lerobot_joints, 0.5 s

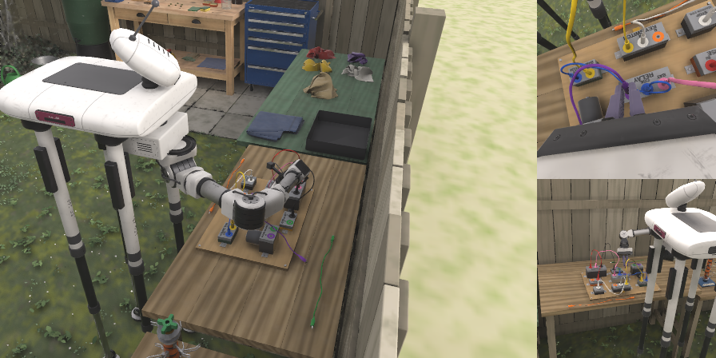R joints 33 95 -97 118 129 -84 84, 498 194 942, -60 6 -79, 10 100 0, 10. Torso joints 666. Base. Camera 868 -1113 1984, -21 79 -57, 96 29 4
{"j1.pos": 33.4, "j2.pos": 94.7, "j3.pos": -97.1, "j4.pos": 117.6, "j5.pos": 128.5, "j6.pos": -83.8, "j7.pos": 84.3, "grip.pos": 9, "t1.pos": 666.4, "forward.pos": 0.0, "left.pos": 0.0, "turn_left.pos": 0.0}

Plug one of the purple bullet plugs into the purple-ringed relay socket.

{"j1.pos": 36.4, "j2.pos": 89.8, "j3.pos": -101.7, "j4.pos": 115.4, "j5.pos": 130.0, "j6.pos": -80.0, "j7.pos": 85.2, "grip.pos": 0, "t1.pos": 667.6, "forward.pos": 0.1, "left.pos": -0.1, "turn_left.pos": 0.0}
